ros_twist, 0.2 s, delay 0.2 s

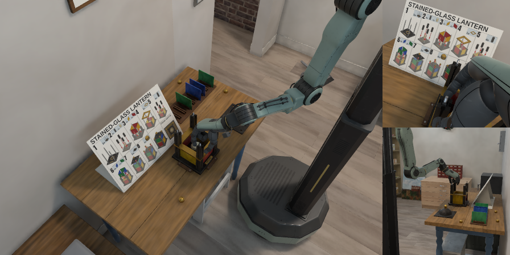R 372 469 184, 3 36 -93, 100 -4 1, 23, tips 20 27 148, 20 86 150, 8 52 89, -14 48 79. Base. Camera -16 1113 1285, 34 -51 -79, -82 -57 1

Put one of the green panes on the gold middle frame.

twist: {linear: {x: 0.000, y: 0.000, z: 0.097}, angular: {x: 0.00, y: 0.00, z: 0.00}}
gripper: {position: 0.023}
thumb: {thumb_x: 0.000, thumb_y: 0.000, thumb_z: 0.000}
index: {index_x: 0.000, index_y: 0.000, index_z: 0.000}
middle: {middle_x: 0.000, middle_y: 0.000, middle_z: 0.000}
ring: {ring_x: 0.000, ring_y: 0.000, ring_z: 0.000}
cmd_vel: {linear: {x: 0.000, y: 0.000}, angular: {z: 0.00}}
